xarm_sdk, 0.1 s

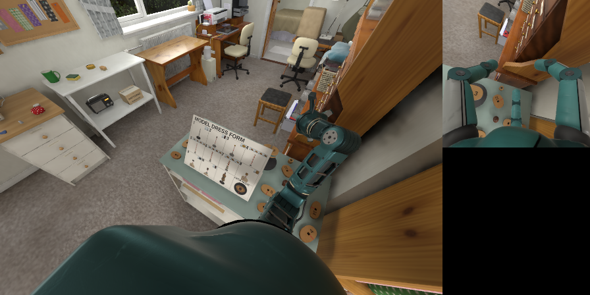R 666 -30 1124, 85 -5 -53, -9 -99 -5, 74, tips 0 -45 152, 39 23 152, -39 23 153. Base. Head 32 52. Camera 94 39 1532, 52 32 -79, 53 -85 0
arm.set_servo_cartesian([666.2, -30.0, 1123.9, -174.4, -57.7, -10.1])
arm.set_gripper_position(424)
arm.move_thumb(0.0, -45.1, 152.3)
arm.move_index(39.0, 22.5, 152.3)
arm.move_middle(-39.3, 22.7, 152.7)
base.move(0.0, 0.0, 0.0)
head.move(32.0, 52.1)

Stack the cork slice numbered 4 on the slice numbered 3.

arm.set_servo_cartesian([626.6, -71.0, 1099.1, -178.8, -59.7, -8.9])
arm.set_gripper_position(426)
arm.move_thumb(0.0, -45.5, 153.1)
arm.move_index(38.9, 22.9, 153.0)
arm.move_middle(-39.7, 22.8, 152.8)
head.move(31.8, 52.1)
